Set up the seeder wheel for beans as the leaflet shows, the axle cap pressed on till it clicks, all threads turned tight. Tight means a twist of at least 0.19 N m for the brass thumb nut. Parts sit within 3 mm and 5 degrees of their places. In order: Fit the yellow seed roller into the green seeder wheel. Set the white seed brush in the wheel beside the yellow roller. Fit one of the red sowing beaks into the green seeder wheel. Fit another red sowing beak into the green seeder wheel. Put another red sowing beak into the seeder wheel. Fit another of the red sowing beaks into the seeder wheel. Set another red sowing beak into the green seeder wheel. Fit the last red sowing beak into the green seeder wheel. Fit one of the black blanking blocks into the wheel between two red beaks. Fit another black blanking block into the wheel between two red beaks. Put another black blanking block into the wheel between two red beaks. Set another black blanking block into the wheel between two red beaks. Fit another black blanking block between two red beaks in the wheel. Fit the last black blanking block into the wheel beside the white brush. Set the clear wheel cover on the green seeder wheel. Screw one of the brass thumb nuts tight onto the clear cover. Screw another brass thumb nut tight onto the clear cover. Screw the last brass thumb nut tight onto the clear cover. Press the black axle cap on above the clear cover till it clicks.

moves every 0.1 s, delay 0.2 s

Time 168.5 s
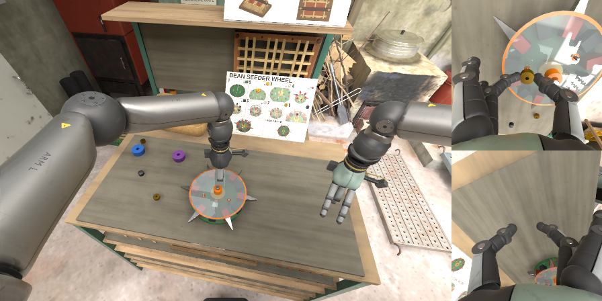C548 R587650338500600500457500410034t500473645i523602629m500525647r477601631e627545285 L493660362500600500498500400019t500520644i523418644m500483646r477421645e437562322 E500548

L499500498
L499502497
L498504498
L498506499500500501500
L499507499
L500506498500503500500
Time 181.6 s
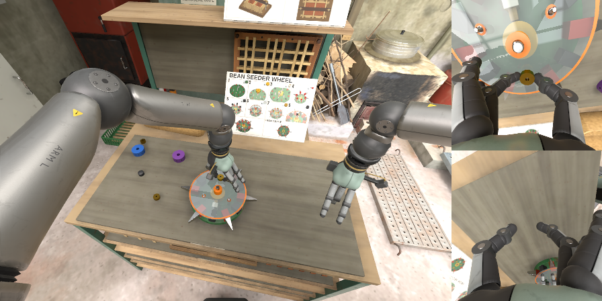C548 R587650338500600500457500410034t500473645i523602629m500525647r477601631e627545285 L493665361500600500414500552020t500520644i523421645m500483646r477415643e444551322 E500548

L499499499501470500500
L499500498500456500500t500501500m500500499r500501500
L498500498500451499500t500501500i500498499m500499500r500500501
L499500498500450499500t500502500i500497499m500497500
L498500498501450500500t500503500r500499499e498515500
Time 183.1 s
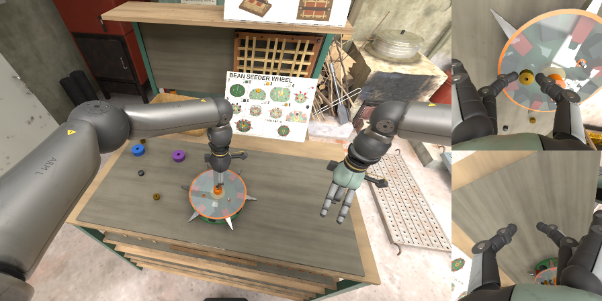C548 R587650338500600500457500410034t500473645i523602629m500525647r477601631e627545285 L493664362500600500514500401027t500523645i523399630m500479647r477400631e438566322 E500548

Lt500491497i500501501m500517494r500502502
Lt500484493i500505504m500526488r500506505
Lt500488496i500508506m500520492r500506505
L500499498500512500500t500487496i500507505m500520492r500506505
L500499498500532500500i500507505r500506505
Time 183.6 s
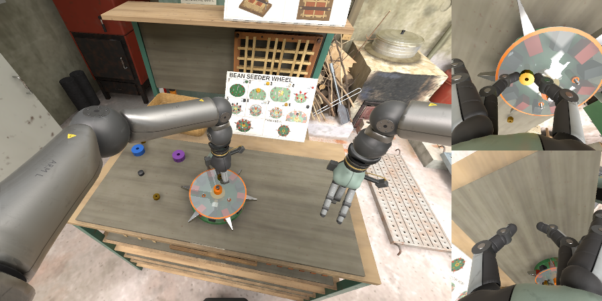C548 R587650338500600500457500410034t500473645i523602629m500525647r477601631e627545285 L493665362500600500540500408020t500520644i523402633m500482646r477401632e437569321 E500548

L500499499500545500500i500507504r500507505
L499499499500550500500t500489496i500507504r500507504e506487502
L499499499500551500500i500507504m500519493r500507504
L500499499500550500500t500490496i500507504m500518493r500507504
L500499499500550501500i500507504r500507504
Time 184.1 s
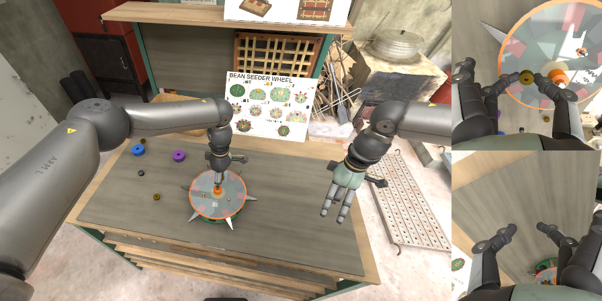C548 R588650338500600500457500410034t500473645i523602629m500525647r477601631e627545285 L493665362500600500473500404020t500519644i523413641m500482646r477411639e438565322 E500548

L499499499500550501500t500491497m500516494r500507504e509486501
L499499499499551500500i500504501
L499499499499551500500r500504502
L499498499500550500500t500490496i500501500
L499498499500550500500e510485499
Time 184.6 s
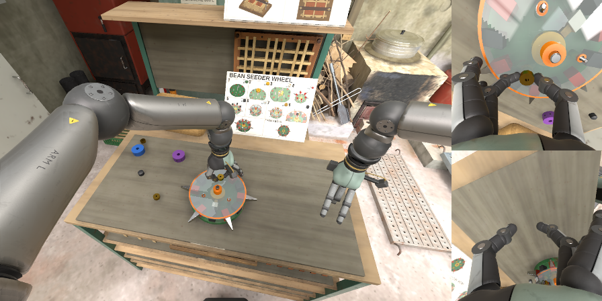C548 R587650338500600500457500410034t500473645i523602629m500525647r477601631e627545285 L493665361500600500406500465020t500520644i523422645m500483646r477420644e441558322 E500548

L499499499500550501500t500490497m500514495
L499498499500550501500e507494500
L499498499500538500500t500495499m500508498e500503500
Lt500500499m500501500
L499499499500491500500m500499500
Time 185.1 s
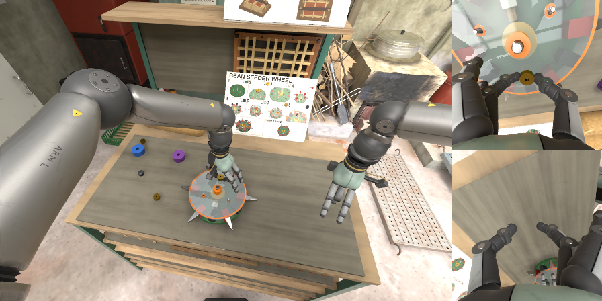C548 R587650338500600500457500410034t500473645i523602629m500525647r477601631e627545285 L493665361500600500417500557020t500520645i523422645m500483646r477422645e443551322 E500548

L499499499500466500500t500501500
L499500499500450500500t500501500m500500499
L499500499501445500500t500501500i500498499m500499500r500498499
L499500498501444499500t500502500m500498500e496516500
L498500498501444499500
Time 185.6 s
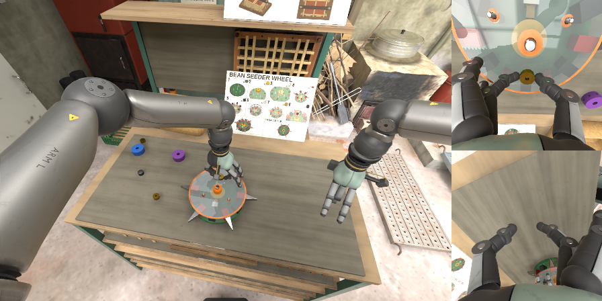C548 R587649338500600500457500410034t500473645i523602629m500525647r477601631e627545285 L493664362500600500400500510024t500522645i523422645m500481646r477422645e441555322 E500548

L498500498500443499500i500497498m500498500r500497498
L499500498500444500500i500487493m500498500r500487493e501515498
L499500499501443500500r500488493e502508499
L499500499501444500500i500492496e502505499
L499500498501443499500t500498500i500487490m500503500r500487490
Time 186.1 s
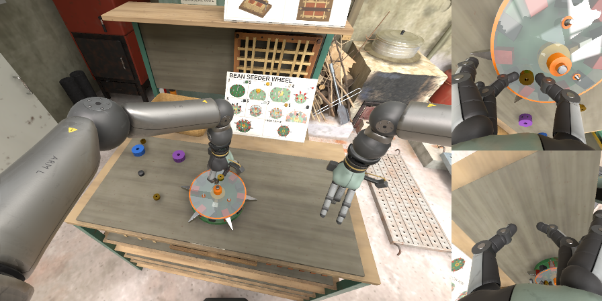C548 R588650338500600500457500410034t500473645i523602629m500525647r477601631e627545285 L493665362500600500442500418028t500524645i523413640m500478646r477412640e439565322 E500548

L499500498501443499500t500496500m500504500
L498500498500456499500i500491493m500504500
L499500499500478500500t500496500m500503500
Lt500495498i500501501m500511496r500501500
Lt500487495i500506505m500521491r500504503
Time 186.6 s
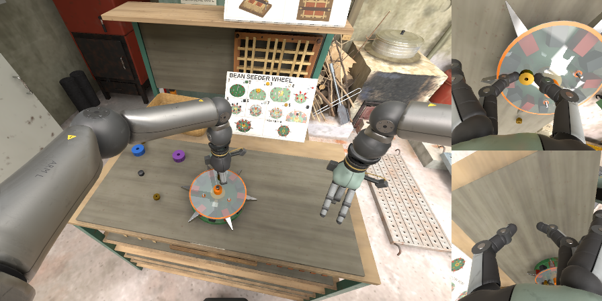C548 R587650338500600500457500410034t500473645i523602629m500525647r477601631e627545285 L493665362500600500530500405023t500521644i523398629m500480646r477398630e437569321 E500548

Lt500484493i500506505m500525488r500507506
L499500498500513500500t500489496i500506505m500518492r500506505e502494500
L499499498500535500500t500488496i500506505m500520492r500505503
L499499499500551500500t500488496i500507505m500522492r500504503
L500499499500556500500t500487496i500507505m500522491r500503502
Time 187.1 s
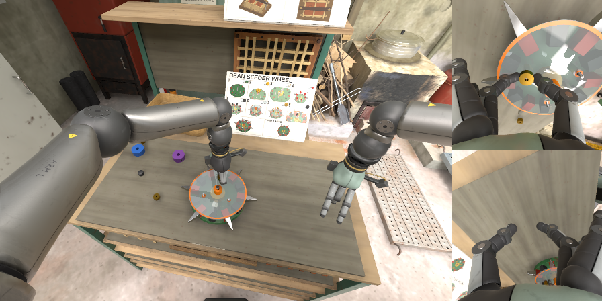C548 R587650338500600500457500410034t500473645i523602629m500525647r477601631e627545285 L493665362500600500517500402019t500519643i523404635m500482645r477407637e438569321 E500548

L500499499500557500500t500488496i500506504m500520492r500505503e506485501
L500499499500557500500t500488496i500506504m500519492r500502502
L499499499500556501500t500489496m500518493r500503501
L499499499500556501500t500491497m500515494r500503501
L499499499499558501500i500501500r500504502e511485500
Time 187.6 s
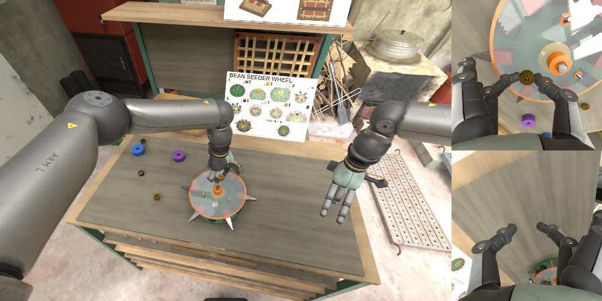C548 R588650338500600500457500410034t500473645i523602629m500525647r477601631e627545285 L493665362500600500424500435019t500519644i523413641m500483646r477413641e439561322 E500548

Re499501502 L499499499499557500500t500490497r500506503
L499499499500556500500i500501500
L499499499500557500500i500503501m500516494r500504502e508491499
L499499499500542501500t500495498i500501501m500508497r500501500
L499499499500519500500t500500499i500499500m500501500r500497499
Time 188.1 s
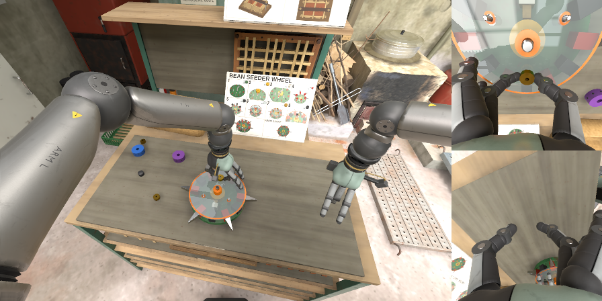C548 R587650338500600500457500410034t500473645i523602629m500525647r477601631e627546285 L493665361500600500406500535019t500520644i523416642m500483646r477420644e443553322 E500548

L499499499500493500500t500501500m500499500
L498500499500470500500
L498500499501456499500t500501500m500499500
L499500499501452499500t500501500m500499500
L499500498500450500500t500502500m500499500
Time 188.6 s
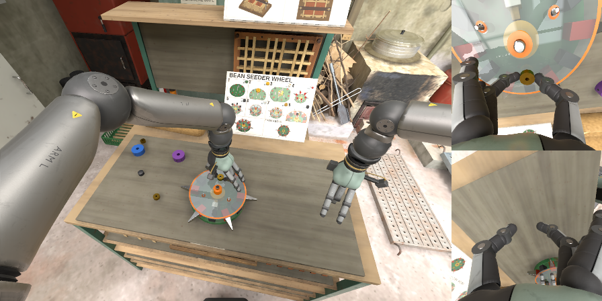C548 R587650338500600500457500410034t500473645i523602629m500525647r477601631e627545285 L493665362500600500406500534023t500522644i523416643m500481646r477417643e443553322 E500548

L499500498500449500500m500499500
L499500498501449499500
L499500498501450499500m500498500e497514499
L498500498500450499500m500499500
L499501499500450499500e502509499
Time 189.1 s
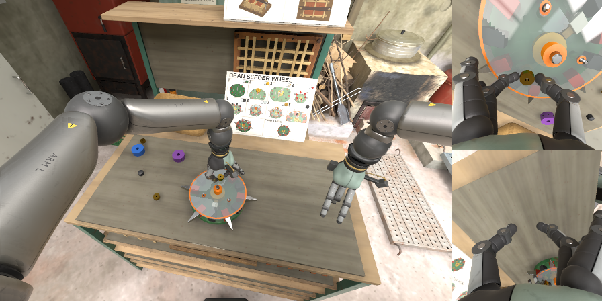C548 R587650338500600500457500410034t500473645i523602629m500525647r477601631e627545285 L493665362500600500422500437026t500523644i523416643m500479646r477417643e439563322 E500548

L499500499501449500500e503503499
L500501498501450500500
L500501498501450499500t500498501i500482486m500502501r500480486
L499501499501450499500t500497501m500503501
L499501499501460499500t500497501m500504501e501509499
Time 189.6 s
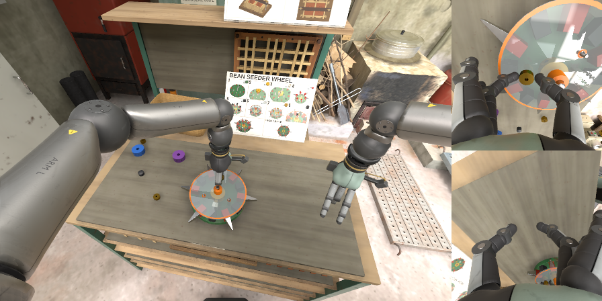C548 R587650338500600500457500410034t500473645i523602629m500525647r477601631e627546285 L493665362499600500495500400026t500523644i523415642m500479646r477416643e438566322 E500548

L499501499500481500500t500498499i500494496m500506498r500495496
Lt500491496i500501501m500516493r500502502
Lt500485494i500505504m500524489r500506505
Lt500487495i500506505m500520491r500507506
Li500506505m500520492r500507505
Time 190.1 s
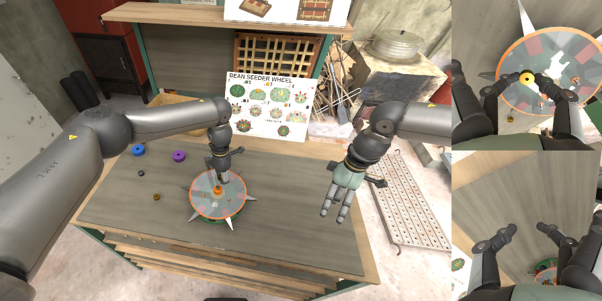C548 R587650338500600500457500410034t500473645i523602629m500525647r477601631e627546285 L493665362500600499540500408020t500520644i523399630m500483646r477399631e438570321 E500548

L499500498501502500500t500488496i500506505m500519492r500506505
L499500498500517500500i500507505r500506504
L499500499500537500500i500507504r500507504
L500500499500548500500t500490497i500507504m500518493
L500500499500552500500i500507504r500506503e507487502
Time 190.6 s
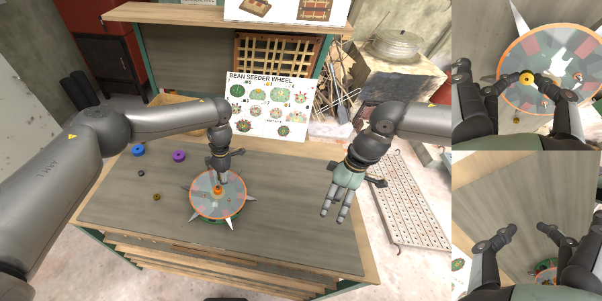C548 R587650338500600500457500410034t500473645i523602629m500525647r477601631e627546285 L493665362500600500516500401019t500519644i523410639m500483646r477411640e438568321 E500548

L500500499500552500500i500507504r500506503
L499500499500551501500i500507504r500506503
L499500499500550501500i500506503r500506503
L499500499500550500500e506488501
L499500499500550500500
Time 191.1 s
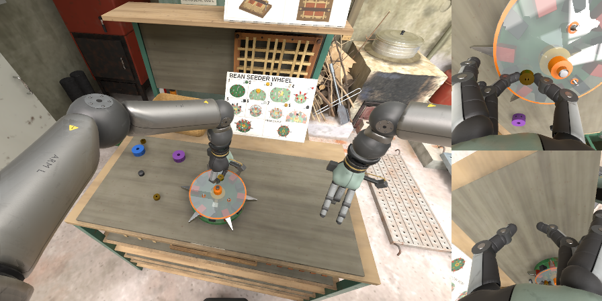C548 R587651338500600500457500410034t500473645i523602629m500525647r477601631e627546285 L493665362499600500429500430019t500519644i523420644m500483646r477420644e440562322 E500548

L499500499500551500500m500516494
L499500499500551500500e510486501
L499500499500550501500
L499500499500551501500
L499500498500550501500t500491497m500514495e506494500
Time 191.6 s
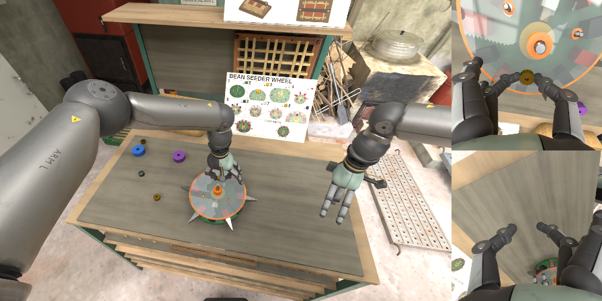C548 R587652338500600500457500410034t500473645i523602629m500525647r477601631e627546286 L493668362500600500401500515019t500519644i523422645m500483646r477422645e443556322 E500548

L499500499500532500500t500496499m500506499
L498500499500510500500t500500499m500500501
L498500499500483500500t500501500m500499500
L499500499500460500500m500499500
L499501499500447499500t500501500m500499500
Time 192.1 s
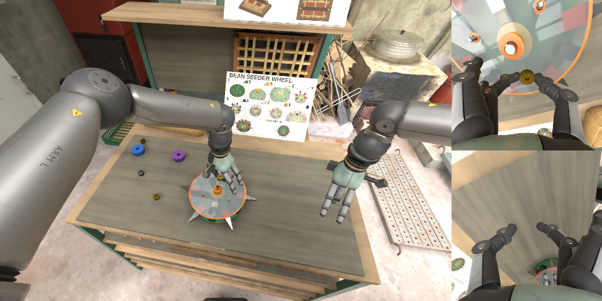C548 R587650338500600500457500410034t500473645i523602629m500525647r477601631e627546285 L493665362500600500417500556021t500521644i523422645m500482646r477422645e444551322 E500548

L499501499501443499500t500502500m500498500
L499501498501442500500m500498500
L499501498500441500500m500498500e499516498
L499501498500442499500t500501500m500498500
L499501498501442499500
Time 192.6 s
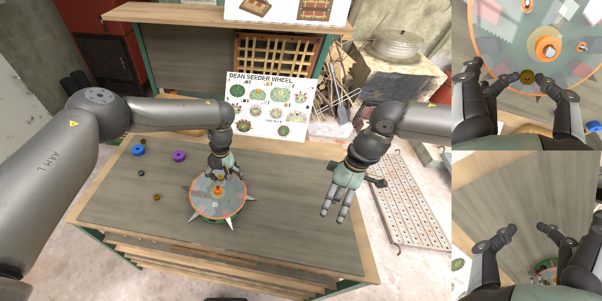C548 R587650338500600500457500410034t500473645i523602629m500525647r477601631e627546285 L493665362499600500407500463025t500523644i523422645m500480646r477422645e440560322 E500548

L499501498501441499500e499512499
L498501499501442499500t500502501i500482489m500498501r500482489e500506499
L499501499501442499500t500498501i500476484m500503501r500475484
L500501498501444499500
L499501498500460500500t500497501m500504500
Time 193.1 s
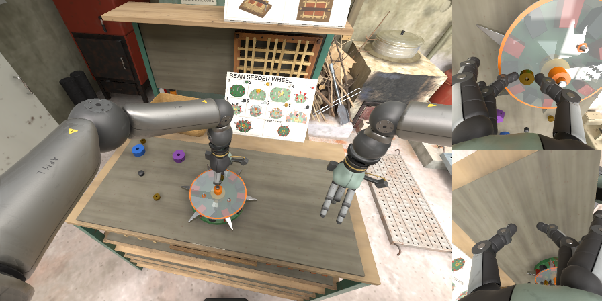C548 R588650338500600500457500410034t500473645i523602629m500525647r477601631e627546286 L493665362500600500496500400027t500523644i523408637m500479646r477408637e438567322 E500548

L498502498500483500500t500499500m500503499
Lt500492497i500502502m500515494r500501501
Lt500486494i500504504m500524489r500505504
L499501499500501500500t500487495i500506505m500523490r500508507
L499501499500518500500i500506505e504494501
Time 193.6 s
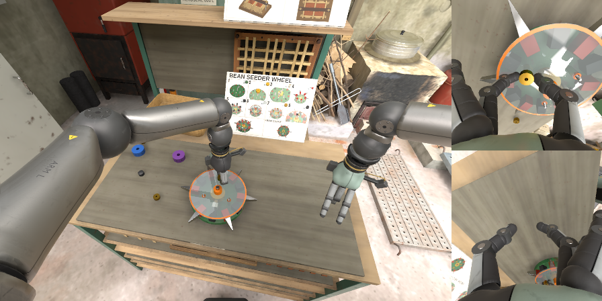C548 R587651338500600500457500410034t500473645i523602629m500525647r477601631e627546286 L493665362500600500530500405020t500519644i523399630m500482646r477398630e438570321 E500548

L499500499500540500500t500487496i500506505m500522491r500506505
L499500498500554500500i500507505r500506505
L499500499500557500500
L499500499500557501500t500488496i500506504e509484501
L499500499500557501500i500506504m500520492r500503502
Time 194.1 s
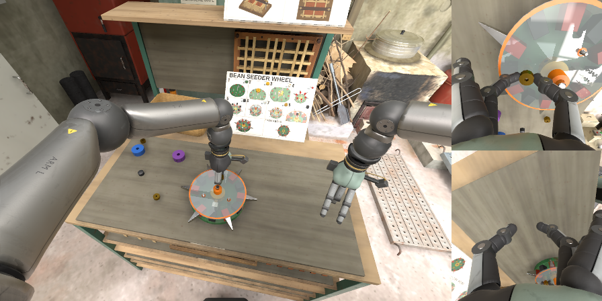C548 R587650338500600500457500410034t500473645i523602629m500525647r477601631e627545285 L493665362500600500471500404018t500519644i523409638m500483646r477409639e438565322 E500548

L499500499500557500500
L499500499500557500500t500489496m500519493
L499500499500558500500e509485501
L499500499500556500500
L499500499500557501500t500490496i500499499m500518493
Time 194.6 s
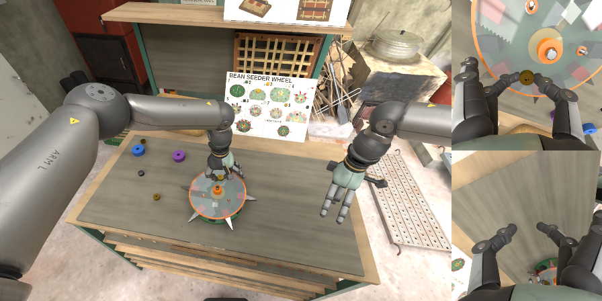C548 R587650338500600500457500410034t500473645i523602629m500525647r477601631e627546286 L493665362500600500401500489019t500519644i523416643m500483646r477413641e442556322 E500548

L499500499500556501500t500491497m500515495e509493499
L499500499500536500500t500496499i500499500m500506498
L499500500500512500500t500499500i500500501m500499500
L499501500500483500500t500500499
L499501499500459500500t500501500m500499500
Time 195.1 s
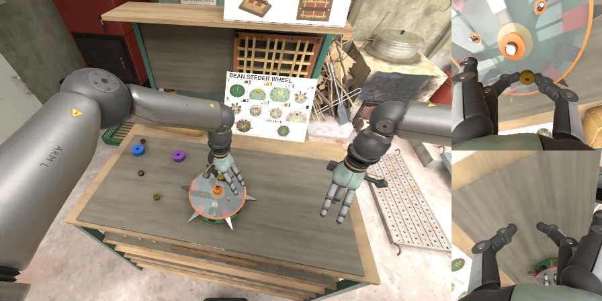C548 R587650338500600500457500410034t500473645i523602629m500525647r477601631e627546286 L493665361500600500419500559020t500520644i523414642m500483646r477413641e444551322 E500548

L499502499501447499500t500501500
L499502499501443499500t500502500m500498500e495519501
L498502498500441499500
L499502497500440499500
L499502497500441499500t500501500e499518500
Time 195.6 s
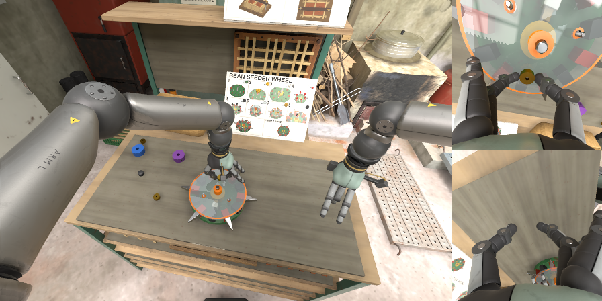C548 R587650338500600500457500410034t500473645i523602629m500525647r477601631e627546285 L493665362500600501401500484024t500522644i523418644m500480645r477413641e441557322 E500548

L499502498500441499500m500498501
L499502498501440499500e499515499
L499502498501441499500e501509500
L498502498501441499500t500501501
L499502498501442499500
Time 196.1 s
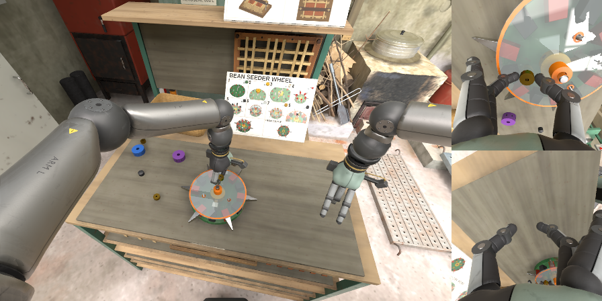C548 R587650338500600500457500410034t500473645i523602629m500525647r477601631e627546285 L493665362500600500467500406025t500522643i523418644m500480646r477413641e439565322 E500548

L498502498500460500500t500502501e503510499
L498502499500483500500
L499502499500495500500
Lt500502501
hold
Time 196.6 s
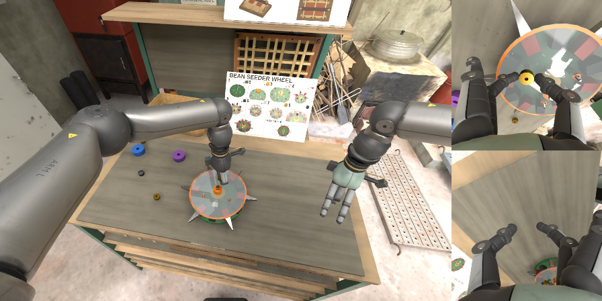C548 R587650338500600500457500410034t500473645i523602629m500525647r477601631e627546286 L493665362500600500533500406026t500522644i523418644m500479646r477413641e438568322 E500548

L499503499500501500500
L499503499500503500500t500503502i500486490m500499501r500490493
Lt500499502i500480485m500502501r500485488
Lt500498501m500503501
Lt500497501m500504501
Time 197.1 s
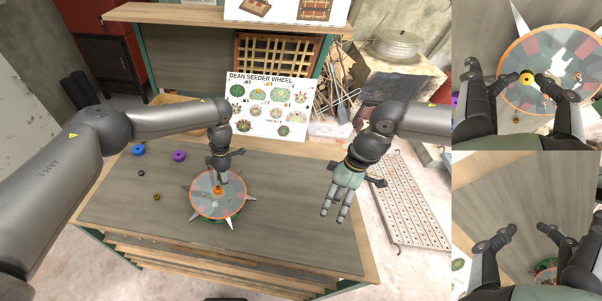C548 R587650338500600500457500410034t500473645i523602629m500525647r477601631e627546286 L493665362500600500531500405025t500522644i523413641m500479646r477408638e438568322 E500548

Lt500496500m500505500
Lm500502500
Lt500495500m500500499
Lt500494498i500497497m500511496r500496496
Lt500487495i500500499m500523491r500499499
Lt500480491i500503503m500534483r500502502
L498504499501500500500i500505504r500504503
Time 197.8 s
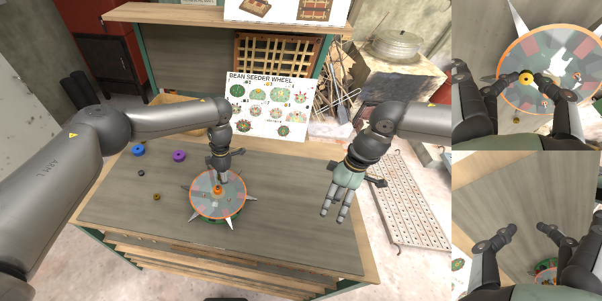C548 R587650338500600500457500410034t500473645i523602629m500525647r477601631e627546286 L493665362500600499530499405020t500519644i523401633m500481646r477402634e438568322 E500548

L498503499501513500500i500505504r500505503
L498503499500530501500i500505503r500505503
L498503499500540501500i500504503r500506504
L498503499500541500500r500507504e504490501
L498503499500539500500m500531484r500507504
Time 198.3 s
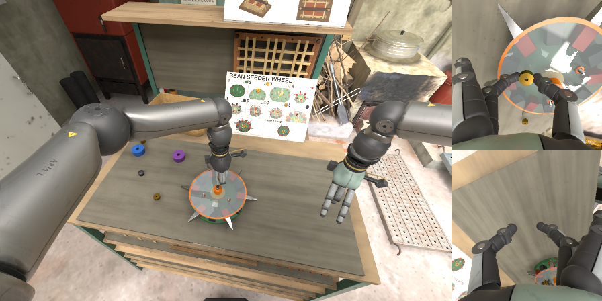C548 R587650338500600500457500410034t500473645i523602629m500525647r477601631e627546286 L493665362500600500501500400018t500518644i523410639m500483646r477410639e438566322 E500548

L498503499500537501500
L498503500500536501500r500505502
L498503500500535500500
L498502500500529500500i500501500r500504502
L498502500500522500500
